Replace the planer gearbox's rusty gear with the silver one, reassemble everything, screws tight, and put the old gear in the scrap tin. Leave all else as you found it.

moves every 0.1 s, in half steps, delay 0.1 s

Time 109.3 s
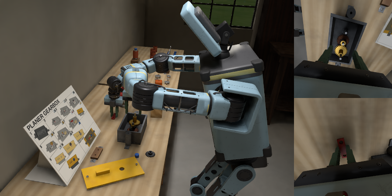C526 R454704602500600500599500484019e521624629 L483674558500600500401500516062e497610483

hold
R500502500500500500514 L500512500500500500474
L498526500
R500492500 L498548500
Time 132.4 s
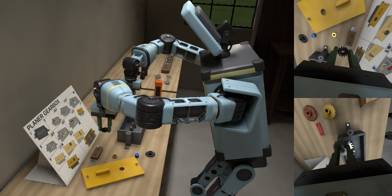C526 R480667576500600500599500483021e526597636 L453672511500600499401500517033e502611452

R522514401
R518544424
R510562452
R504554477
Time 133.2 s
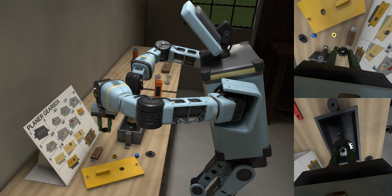C526 R484679558500600500599500483021e520604623 L453672511500600500401500517033e502610452

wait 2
R500504500
R500508500
R500512500502498500500
R500512502e499498496
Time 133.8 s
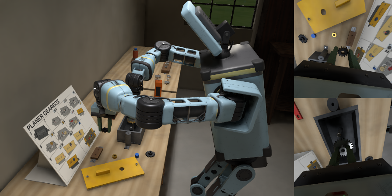C526 R484680558500600500599500484021e520604623 L453672511500600500401500517033e502611452

R502514500500498500500
R502514500
R500518500
R500522500
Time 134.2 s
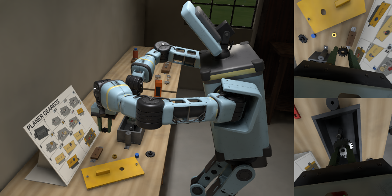C526 R484684558500600500599500485021e520605622 L453672511500600500401500517033e502611452

R500522500
R500520500
R500520500
R500522500
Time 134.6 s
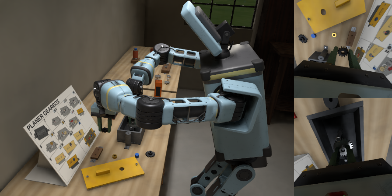C526 R484688558500600500599500485021e519608622 L453672511500600500401500517033e502611452

R500522500
R500520500
R500520500
R500522500
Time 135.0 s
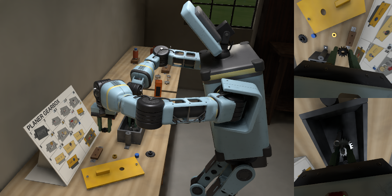C526 R484693558500600500599500485021e519611621 L453672511500600500401500517033e502611452

R500520500
R500516500
R500508500
hold
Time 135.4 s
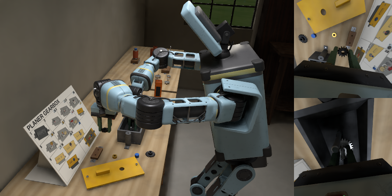C526 R484698558500600500599500485021e519614620 L453672511500600500401500517033e502611452

hold
hold
R500498500
hold
hold
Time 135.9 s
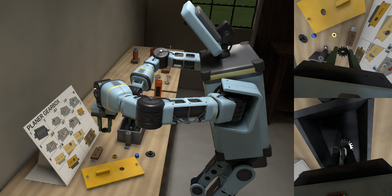C526 R484698558500600500599500485021e519614620 L453672511500600500401500517033e502611452

hold
R500500500500500500514
hold
hold
hold
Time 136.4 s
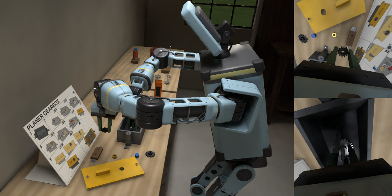C526 R484698558500600500599500485035e519614620 L453672511500600500401500517033e502611452

R500500500
R500490500
R500476500
R502454500
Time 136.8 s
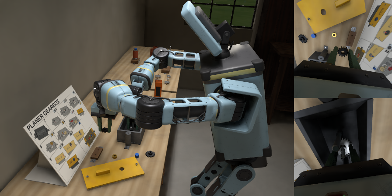C526 R484696558500600500599500485035e519613621 L453672511500600500401500517033e502611452

R502434502
R499422506500502500500
R496420515500504500512
R493438544500508500500 L506502511
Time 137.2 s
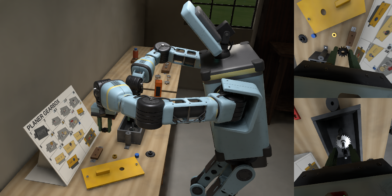C526 R484682559500600500599500484035e520606623 L453672511500600500401500517033e502611452

R489464577500512500500 L516502524
R484490598500512498500 L530506548
R481506607500510498500e527498564 L544506570
R484518608500508500500 L554510582
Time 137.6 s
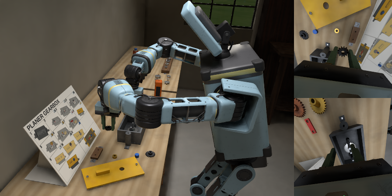C526 R481675576500600500597500476047e524602634 L457673518500600500401500517033e501611454

R483518606500508502500 L557510584
R483518604502508500500 L557510586e489500555
R481518605502510500500 L557510586e490498561
R485526594500510500500 L557510586e493502564
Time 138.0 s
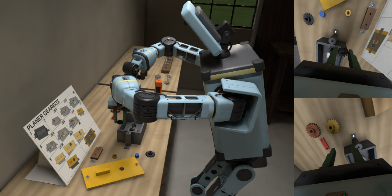C526 R476680602500600500595500469047e533604650 L471675539500600499401500517033e498611468

R489538579500508500500 L557512586e495506566
R492538550500506500500 L549520577e496510563
R495530521500504500500 L541534560
R499516504 L526534536
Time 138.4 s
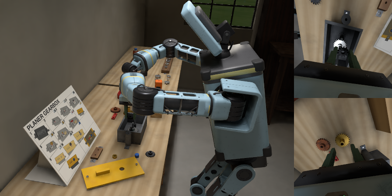C526 R475687614500600500593499464047e535608655 L482680556500600499401500517033e497614481

L511526514
R500500498 L501516504
hold
L500500500
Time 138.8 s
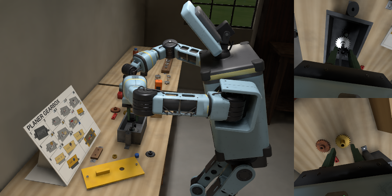C526 R475688613500600500593500464047e535609655 L483684558500600500401500517033e497616483

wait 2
R500510500500500500488 L500502498
R500520500 L500508498
R500532500 L500510500500498500500
R500538500 L500510500
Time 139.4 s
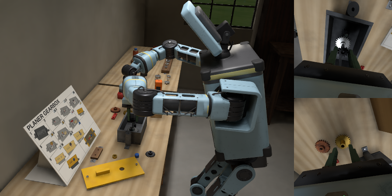C526 R475690613500600500593500464035e535610654 L483685558500600500401500517033e497617483

R500534500 L500512500
R498522500 L500516500
R500510500 L500518500
R500502500500500502465 L500520500
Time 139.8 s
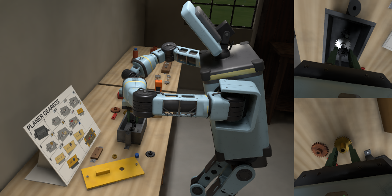C526 R474697614500600500593500464035e534613654 L483687558500600500401500516033e497618483

R500500500 L500522500
R500500500500500500500 L500522500
L500520500
L500520500
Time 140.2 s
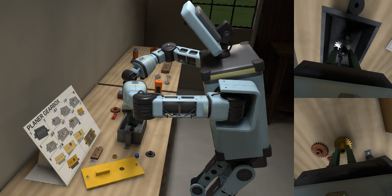C526 R474697614500600500593500464020e534614654 L483692558500600500401500516033e497621483

L500520500
L500516500
L500508500
hold
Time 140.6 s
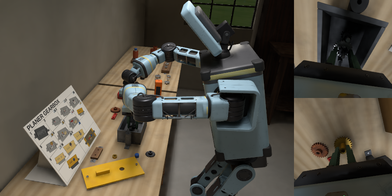C526 R474697614500600500593500464020e534614654 L483696558500600500401500516033e498623484

hold
L500500500
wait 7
L500500500500500500514
hold
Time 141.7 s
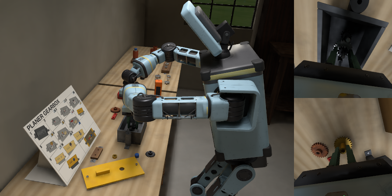C526 R474697614500600500593500464020e534614654 L483696558500600500401500516037e498623484

hold
hold
R500496500 L500498500
R500484500 L500486500
R500464498 L500470500
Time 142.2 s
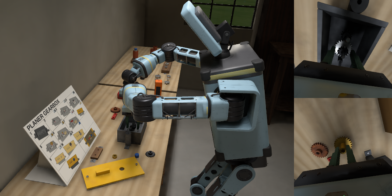C526 R475696614500600500593500464020e534613654 L483695558500600500401500516047e498623484

R500442498500498500500 L500450500
R505426491500496500500 L501440496
R511416472500492500500 L494450479500494500500
R518418450500488500500 L486472456500488500500
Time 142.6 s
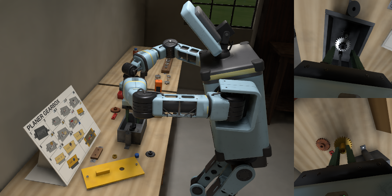C526 R475684612500600500594500466020e535608655 L483684557500600500401500516047e497619482

R525434429500488500500 L474492429500486500500e502488437
R530448416500488500500 L467504410500484500500e505492422
R534458411500488500500 L465508402500484500500e508500417
R534462411500490498500e479470461 L465510402500482500500e513504419
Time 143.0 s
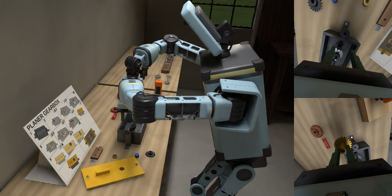C526 R482669594499600500597501476020e533599650 L476683538500600500400500503047e498616465

R531468418500492498500 L463508403500482500500e517502422
R525476433500492500500 L463510403500482500500e522502425
R515494459500492500500 L465518402500482500500e523506431
R507508481 L469528410500482500500e523510441
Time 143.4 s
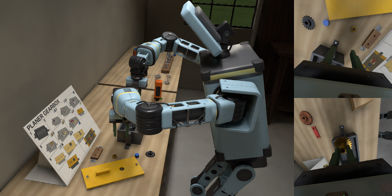C526 R487665580500600500598500482020e530595642 L469686517500600500401500489047e503617448

L476544429500482500500
L482554452500482500500
R500498500 L490548475498488500500
L497530492500494500500
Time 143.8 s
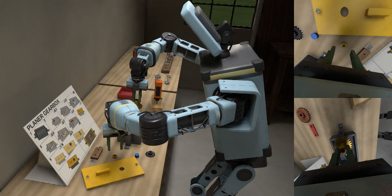C526 R488666579500600500598500483020e529595642 L465695505500600500402500478047e506620442

hold
L500504500
hold
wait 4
L500498502
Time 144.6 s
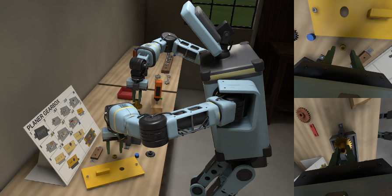C526 R487666579500600500598500483020e529595642 L465698505500600500403500476047e506623442

hold
hold
R500498498 L500500500500500500489
R498500486 L500508500
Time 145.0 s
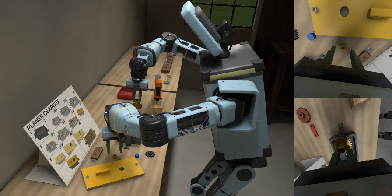C526 R487666579500600500598500483020e529595642 L465698505500600500403500476047e506622443

R496500474500498500500 L500516500498500500500
R493502461 L500526498
R492502455500498500500 L500532500
R494506466 L500528500
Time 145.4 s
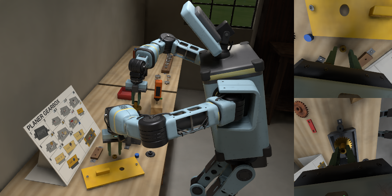C526 R486667572500600500599500484020e527596638 L465702505500600499403500476036e505624443

R497510484 L500518500
R499514496
R500516500 L502504500500500500464
R500518502
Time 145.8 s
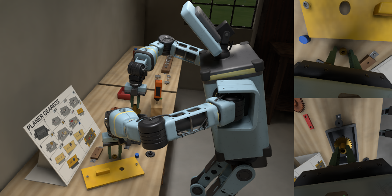C526 R486669569500600500599500484020e525598633 L465705505500600499403500477036e505626444

R500518500
R500518500
R500518500
R500520500
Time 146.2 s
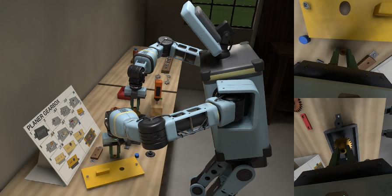C526 R486674569500600500599500484020e524600633 L465705505500600499403500477022e506626444

R500520500
R500520500
R500518500
R500518500
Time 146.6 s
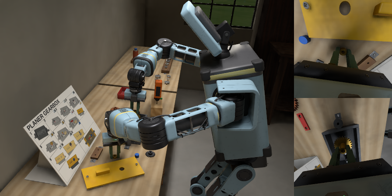C526 R486679569500600500599500484020e524603633 L465705505500600499403500477022e506626444

R500520500
R500520500
R500518500
R500518500
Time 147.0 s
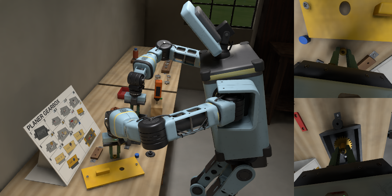C526 R486684569500600500599500484020e523606633 L465705505500600499403500476022e506626444

R500520500
R500518500
R500514500
R500508500
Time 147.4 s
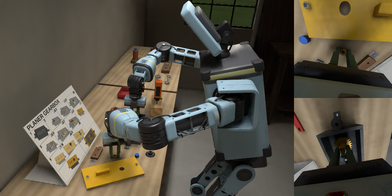C526 R486688569500600500599500484020e523608632 L465705505500600499403500477022e506626444

L500500500
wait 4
L498500500
hold
hold
L498500498
hold
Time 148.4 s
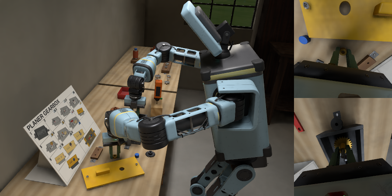C526 R486688569500600500599500484020e523608632 L465705505500600499403500477022e505626444

R500498500
hold
hold
hold
R500500500500500500515
